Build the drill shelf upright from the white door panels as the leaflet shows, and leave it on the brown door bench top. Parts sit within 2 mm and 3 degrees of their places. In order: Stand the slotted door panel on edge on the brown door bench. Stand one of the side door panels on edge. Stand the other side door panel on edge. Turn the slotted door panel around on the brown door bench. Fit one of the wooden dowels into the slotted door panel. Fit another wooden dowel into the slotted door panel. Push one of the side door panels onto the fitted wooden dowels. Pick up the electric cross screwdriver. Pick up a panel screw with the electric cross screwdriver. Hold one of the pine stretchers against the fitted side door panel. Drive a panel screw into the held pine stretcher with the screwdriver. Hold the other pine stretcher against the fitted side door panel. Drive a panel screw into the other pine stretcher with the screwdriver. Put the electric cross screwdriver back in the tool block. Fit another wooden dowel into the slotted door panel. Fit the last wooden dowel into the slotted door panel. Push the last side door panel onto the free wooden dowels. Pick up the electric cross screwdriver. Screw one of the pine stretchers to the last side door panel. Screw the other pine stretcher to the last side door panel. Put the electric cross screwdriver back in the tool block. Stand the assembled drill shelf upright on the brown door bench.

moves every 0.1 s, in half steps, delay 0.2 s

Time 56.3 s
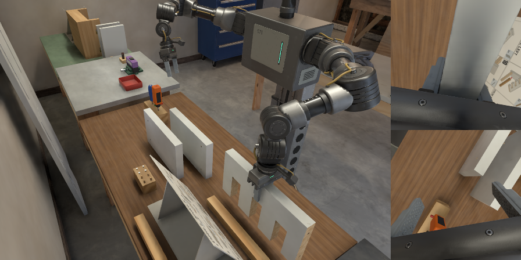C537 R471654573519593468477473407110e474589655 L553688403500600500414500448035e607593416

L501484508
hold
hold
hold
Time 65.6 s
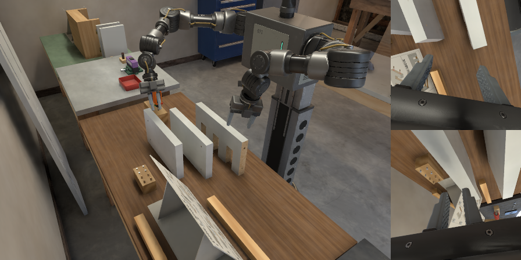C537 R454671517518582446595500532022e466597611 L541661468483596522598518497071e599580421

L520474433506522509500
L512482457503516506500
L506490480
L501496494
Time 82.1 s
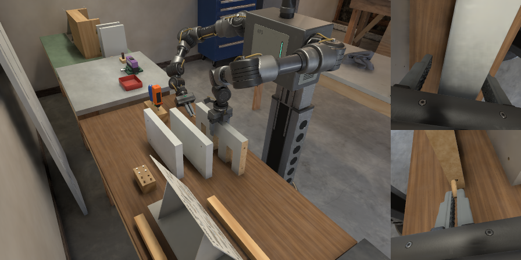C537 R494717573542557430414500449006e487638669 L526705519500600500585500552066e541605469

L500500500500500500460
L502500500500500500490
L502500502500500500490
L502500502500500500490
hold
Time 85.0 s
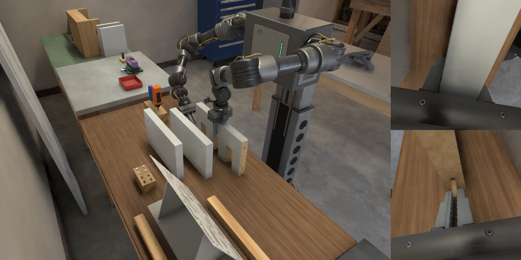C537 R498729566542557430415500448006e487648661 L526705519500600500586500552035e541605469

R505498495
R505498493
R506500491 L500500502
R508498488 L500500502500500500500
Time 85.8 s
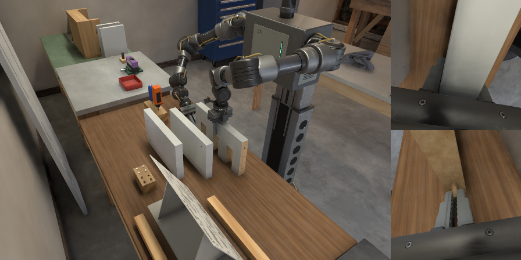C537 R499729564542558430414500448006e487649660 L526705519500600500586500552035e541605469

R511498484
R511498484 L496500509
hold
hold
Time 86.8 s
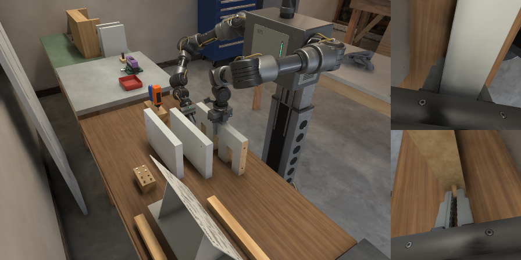C537 R500729563542558430414500449006e487649659 L526705519500600500586500552035e541605469

R497500507
R497500505 L502500498
hold
hold
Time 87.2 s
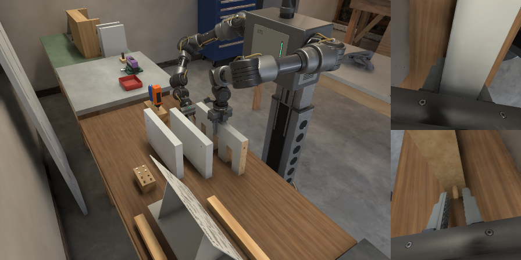C537 R500729563542557430414500449022e487649660 L526705519500600500586500552035e541605469

R500500502
R495500507
R492500514
R489500518
R489500518e497486507
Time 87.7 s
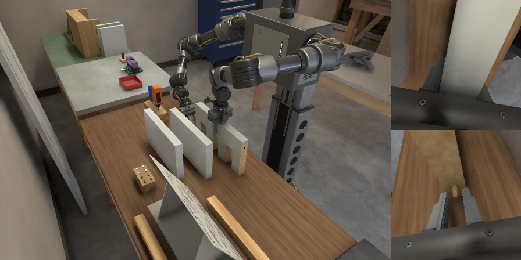C537 R500729564542557430414500449022e487649660 L526705519500600500586500552035e541605469

R494500511
hold
hold
R502500500500500500478
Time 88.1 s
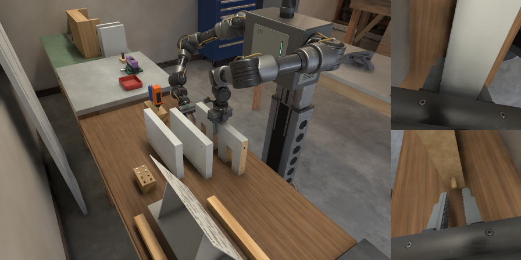C537 R498729567542557430414500449022e487647661 L526705519500600500586500552035e541605469

hold
hold
hold
hold
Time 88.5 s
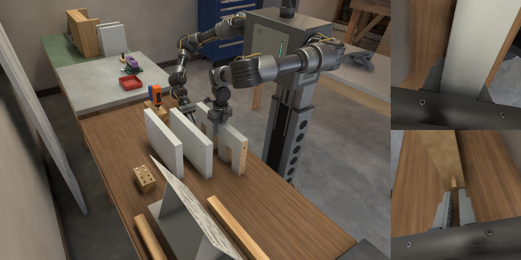C537 R498729567542557430414500449004e487647661 L526705519500600500586500552035e541605469

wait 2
R502498498
R503498495
R505500493 L500500500
R506500489 L500500502
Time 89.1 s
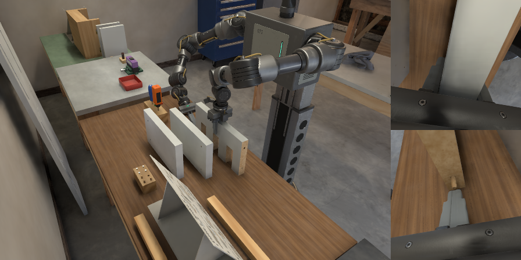C537 R498729567542557430414500449000e487647661 L526705519500600500586500552035e541605469

R510500486 L499500504
R511498484 L495500507
R514498479 L494500511
R517498472 L490500514
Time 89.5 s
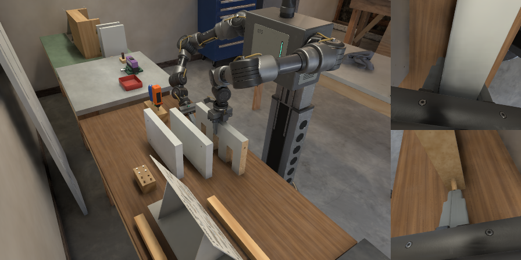C537 R498729566542558430414500449000e487647661 L526705519500600500586500552035e541605469

R519498470 L489500516
R521498470 L487500519
R521498470 L488500521
R519498470
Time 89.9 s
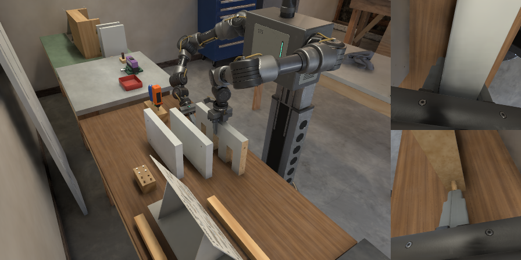C537 R499729565541559430414500449000e487648660 L526705519500600500586500552035e541605469

L488500523
hold
R519498470
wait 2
R517498472 L488500521
R516498477 L489500518
R513498481 L492500514
R508498488 L494500511500500500504
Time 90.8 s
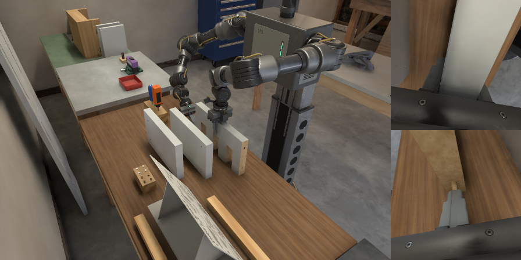C537 R499729564541559431414500449000e486648660 L526705519500600500586500552035e541605469

R502494498496498499500 L497500507
R493486507 L499500504500498500532
R486468513495494505500 L500500502500498498500
R478454514494488511500 L503500495498500498522
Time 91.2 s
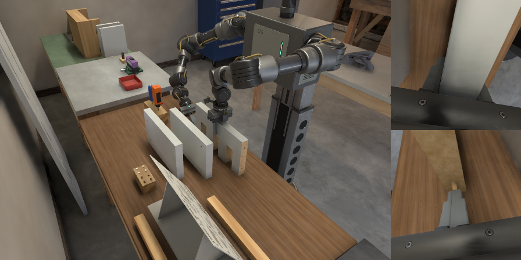C537 R499729564542558430414500449000e487648660 L526705519500600500586500552035e541606469

R475430499490478520500
R474412482487468527500 L502498498500500500500
R476398470484462532500
R475394464482460536500 L500498498
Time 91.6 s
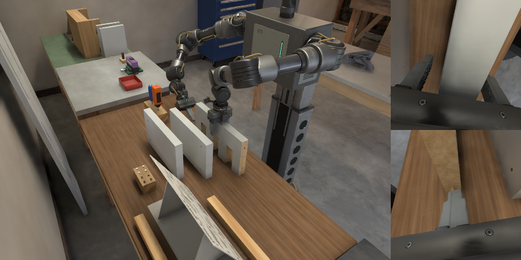C537 R495720566543558431419491442000e485642663 L526705519501600500585500552071e541605469

R474390460483458538500e463436468 L500484498
R474392460483456538510 L500466500
R476400460483456538508 L500438500
R476412460481458538514 L502416498e507428497
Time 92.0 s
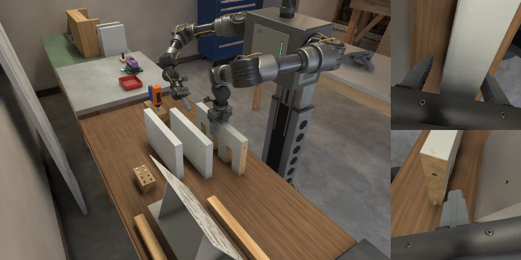C537 R489696558546562437447463424000e478630659 L526703519501600500585499552071e541605469

R476436460481458538500 L505404485500504502500
R474458460481458538516 L510402466503512504500
R474480458483458538500 L518414434505522507500
R473494456483458538500 L527430407508530511500
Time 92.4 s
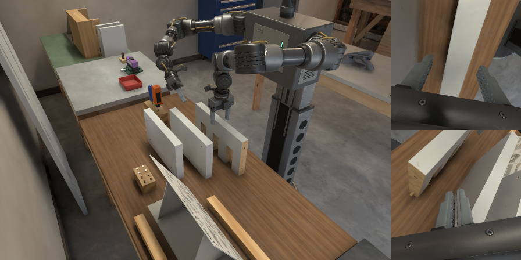C537 R485681552547567442478445419006e472620650 L526689518500600500586500551071e543592467

R473500456483458538500 L533442386511538514500
R473498456481458540500 L537448375513542516500e643474365
R474496458481458540500 L541450370514544518500e665484373
R472492460481458540500 L543450370512546518500
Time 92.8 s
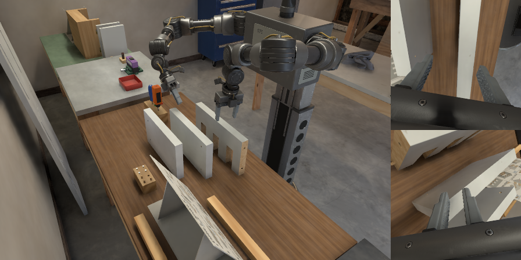C537 R478679542544573448523435428022e468615639 L532672498492599507595505530071e559581446

R472490460483458538500 L543450372511546516500
R472490459483458538500 L539450374511544516500
R472492459481458538500 L537454381511540516500
R472490459481458540500e498468458 L533460394509536515500e615506474
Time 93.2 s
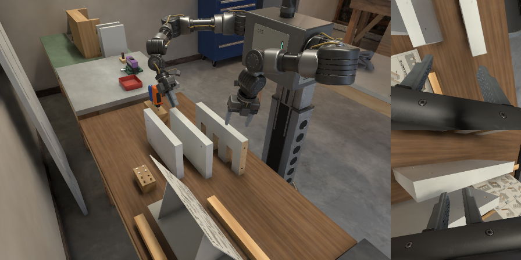C537 R473678535539578450555437445022e467610628 L539664475485597518599514504071e593579423

R472490459481458540500e502466457 L526468420506528511500
R470486459481458538500 L517478448505520507500
R470488459481458538500 L507490474
R470490459481458538500 L502496491500504500500
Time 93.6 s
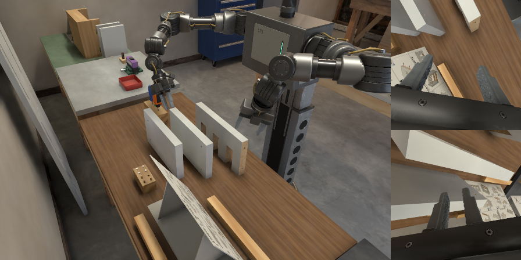C537 R467675526531582451586454477022e466604619 L545655453481593530595526480071e617581417

R469488457481460538500 L500500500
R472488459481460538500
R476488462482462536500
R480492467486468531500
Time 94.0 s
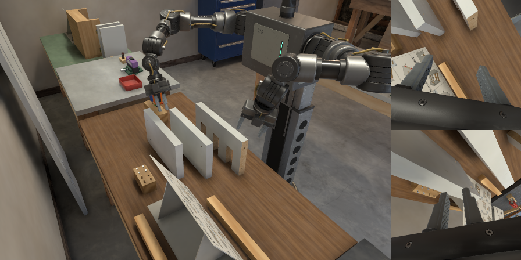C537 R461673517524582449597478509022e466599611 L546654451482593532594526477071e619581416

R485494476490476522500
R489496486494486513500
R495496493497494507500
hold
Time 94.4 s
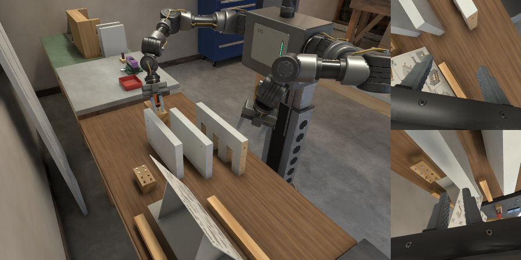C537 R457672511519582446595498530022e467597606 L546654451482593531594526477071e619581416

hold
hold
B504500503
B516500513
B531501527
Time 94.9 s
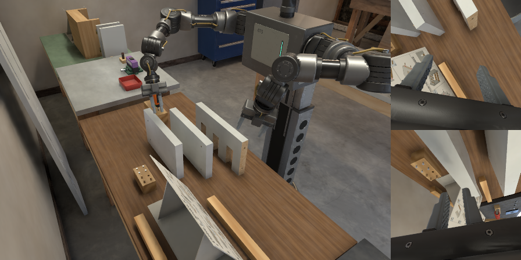C537 R457671511518582446595500531022e467597605 L546654451482593531594526477071e619581416

R494506491 B543502538
L493508487 B549502542
B550502542
R502498500 B543501537
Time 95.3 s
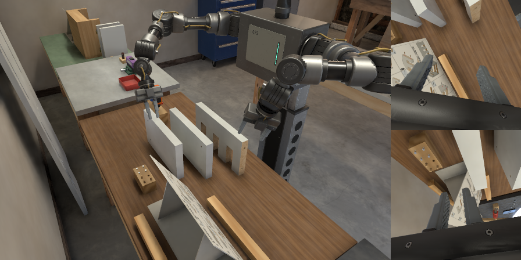C537 R452671494522582447592500538022e455597588 L546653441479593529595526484071e621581411

B531501527
R506492511 B517500515
R504494509498500500500 L501494508
L501496508
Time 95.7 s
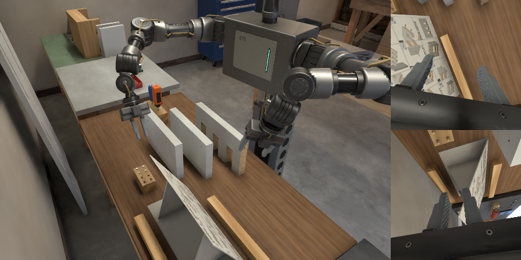C537 R445672464528582450587499548022e439597560 L544655422476593528596526495071e623581403

hold
hold
hold
R500502498
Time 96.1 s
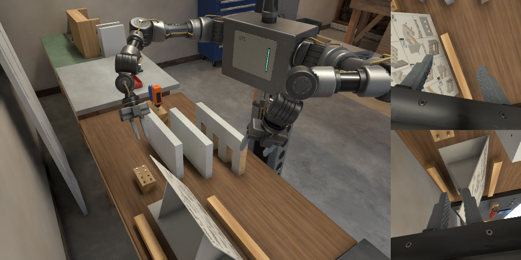C537 R446671464528582450587500549022e438597559 L545654422476593527596526495071e623581402

hold
hold
hold
hold
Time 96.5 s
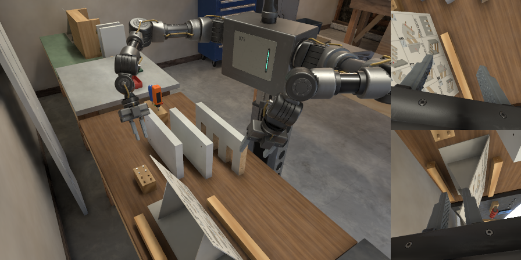C537 R445672463528582450587500549022e438597559 L545654422476593527596526496071e623581402

R500518498
R502538498
R504568499
R504592497
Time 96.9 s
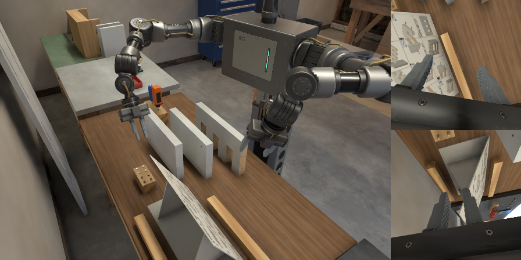C537 R445672464528582450587500549022e438597559 L545654422476593527596526496071e623581402

R502606498
R501604496500498500500
R504582497
R504556499
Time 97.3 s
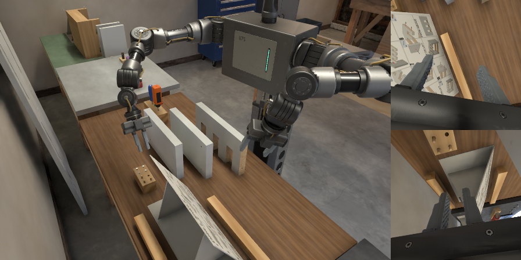C537 R446689463529582450587500549022e439608556 L545654422476593527596526496071e623581402

R502528500
hold
hold
hold
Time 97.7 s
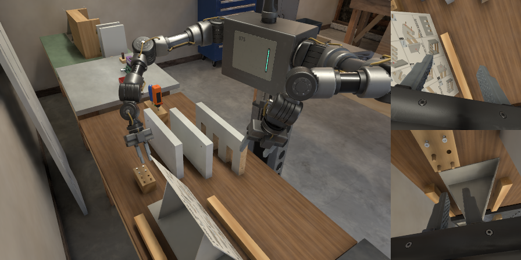C537 R446702463529582451587499550022e441616553 L545654422476593527596526496071e623581402

R502506498
R505514495
R510526488
R511536484
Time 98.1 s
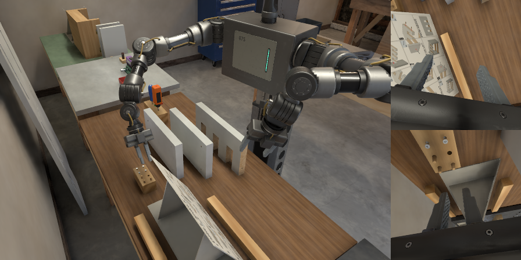C537 R446702462529582450587500550022e441617553 L545654422476593527596526496071e623581402

R514546479
R513550481
R511546484
R508540488
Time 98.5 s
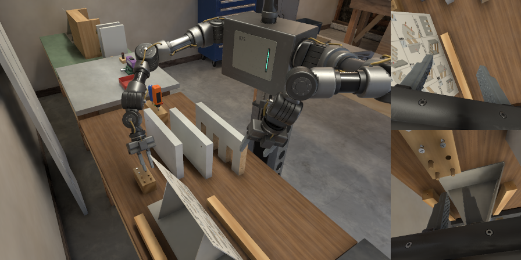C537 R448709459529582450587500550022e444622548 L545654422476593527596526496071e623581402

R505532495
R502526498
R500520500
R500516500
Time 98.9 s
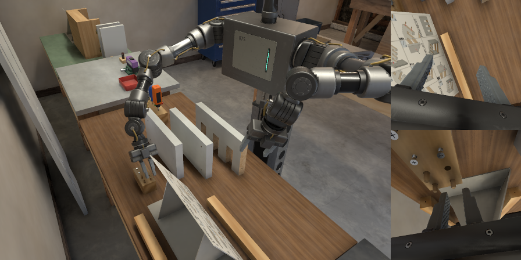C537 R450718457529582451587499550022e448628544 L545654422476593527596526496071e623581402

R500512500
R500508500
R500504500
hold
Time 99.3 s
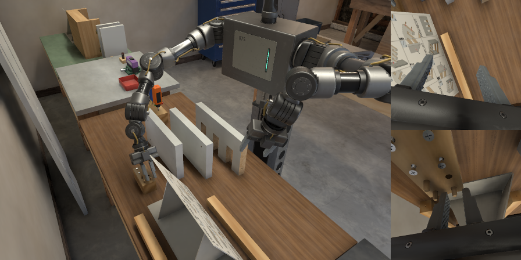C537 R450721457529582450587500550022e449630543 L545654422476593527596526496071e623581402

hold
hold
R500500500500500500478
hold
hold
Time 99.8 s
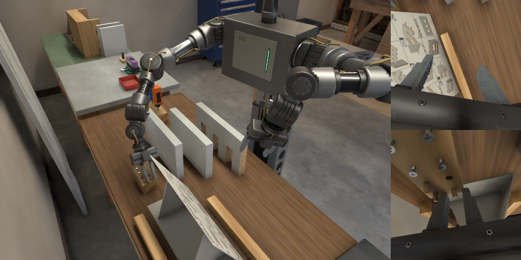C537 R450722457529582450587500550022e449631543 L545654422476593527596526496071e623581402

hold
hold
hold
hold
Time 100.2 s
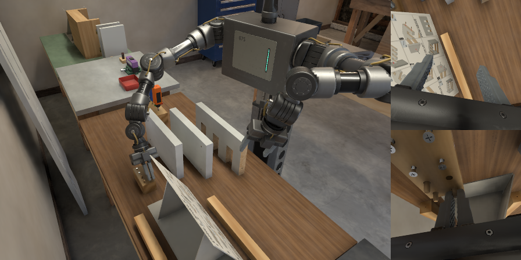C537 R450722457529582450587500550006e449631543 L545654422476593527596526496071e623581402

hold
R500496502 L491504516502494498500
R500490502 L480508536504488497500
R500480500 L464514566505480493500
R498472500 L450520589506470491500
R498458502500502500500 L437526610508464488500e402498500
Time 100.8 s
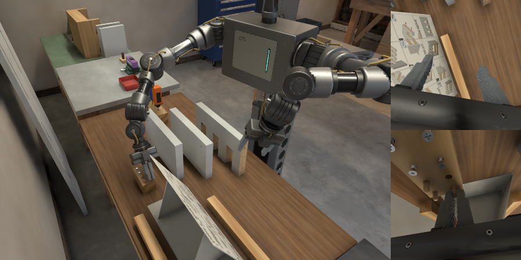C537 R450721457529582450587500550006e449630543 L543655425476593527597525499071e621581402

R500448508502504498500 L429528621508460488500e383498506
R503436518508512490500 L428530628510458488500e367500517
R505424528513520483500 L429530629510458490503
R509416539518530474500 L428530628510458488500
